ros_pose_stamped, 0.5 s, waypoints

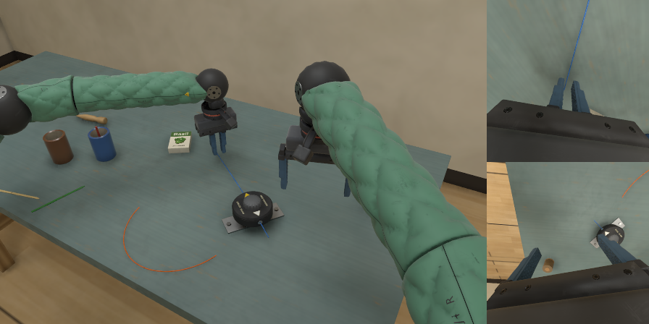R 544 -567 215, 0 0 -100, 0 100 0, 110. L 853 -263 39, 0 0 -100, -57 82 0, 15. Camera -53 -599 742, 76 22 -62, 24 -97 -5
right_pose: {position: {x: 0.5436, y: -0.5666, z: 0.2150}, orientation: {x: 0.000, y: -1.000, z: -0.001, w: 0.001}}
right_gripper: {position: 0.1100}
left_pose: {position: {x: 0.8525, y: -0.2628, z: 0.0389}, orientation: {x: 0.298, y: -0.955, z: -0.002, w: 0.001}}
left_gripper: {position: 0.0153}

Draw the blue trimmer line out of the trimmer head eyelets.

right_pose: {position: {x: 0.5436, y: -0.5665, z: 0.2152}, orientation: {x: 0.000, y: -1.000, z: 0.000, w: 0.000}}
left_pose: {position: {x: 0.8522, y: -0.2636, z: 0.0129}, orientation: {x: 0.298, y: -0.955, z: 0.003, w: 0.000}}
